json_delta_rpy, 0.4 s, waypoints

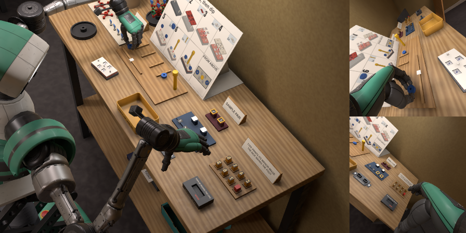R 365 -472 261, 0 0 -100, 100 0 0, 96, tips 15 -12 123, 21 106 124, 4 106 125, -13 107 122, -28 104 102. L 657 234 45, -1 1 -100, -22 98 1, 17, tips 15 -28 124, 24 -62 125, 7 -57 125, -10 -40 66, -22 -39 60. Base. Camera -129 -1064 1292, 41 52 -75, 79 -61 1

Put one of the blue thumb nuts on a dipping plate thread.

{"right": {"position": {"x": -0.5, "y": -0.2, "z": 0.2}}, "left": {"position": {"x": -68.0, "y": -29.0, "z": 12.0}, "rotation": {"roll": 0.2, "pitch": -0.2, "yaw": 13.7}, "grip": 0.00, "thumb": {"thumb_x": 0.9, "thumb_y": -15.6, "thumb_z": -3.9}, "index": {"index_x": -1.2, "index_y": 7.2, "index_z": -1.6}, "middle": {"middle_x": -0.9, "middle_y": 6.3, "middle_z": -3.3}, "ring": {"ring_x": 0.0, "ring_y": 0.0, "ring_z": -4.3}, "little": {"little_x": 1.1, "little_y": 0.0, "little_z": -3.4}}, "base": {"forward": 0.0, "left": -0.1, "turn_left": 0.0}}
